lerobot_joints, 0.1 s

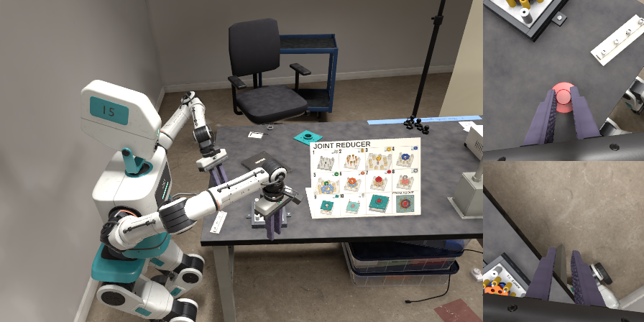R joints 127 21 -122 61 128 -94 74, 555 -195 121, 0 0 -100, -69 -73 0, 25. L joints 129 57 -106 138 103 -67 36, 357 126 45, 29 -29 -91, -70 -72 0, 22. Torso joints 210. Base. Camera 522 -1004 990, -6 82 -57, 100 3 -6
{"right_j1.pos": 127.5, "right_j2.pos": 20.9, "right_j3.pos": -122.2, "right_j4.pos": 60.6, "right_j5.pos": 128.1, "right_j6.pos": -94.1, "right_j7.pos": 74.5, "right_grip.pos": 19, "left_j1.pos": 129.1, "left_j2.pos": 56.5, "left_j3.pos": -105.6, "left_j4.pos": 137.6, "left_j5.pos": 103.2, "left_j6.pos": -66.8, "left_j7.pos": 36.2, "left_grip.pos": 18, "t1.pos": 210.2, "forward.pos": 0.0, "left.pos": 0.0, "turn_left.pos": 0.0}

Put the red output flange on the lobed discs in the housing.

{"right_j1.pos": 127.5, "right_j2.pos": 20.9, "right_j3.pos": -122.2, "right_j4.pos": 60.7, "right_j5.pos": 128.1, "right_j6.pos": -94.1, "right_j7.pos": 74.5, "right_grip.pos": 19, "left_j1.pos": 129.9, "left_j2.pos": 56.5, "left_j3.pos": -104.6, "left_j4.pos": 136.7, "left_j5.pos": 105.0, "left_j6.pos": -67.8, "left_j7.pos": 35.5, "left_grip.pos": 0, "t1.pos": 210.1, "forward.pos": -0.2, "left.pos": 0.0, "turn_left.pos": 0.0}
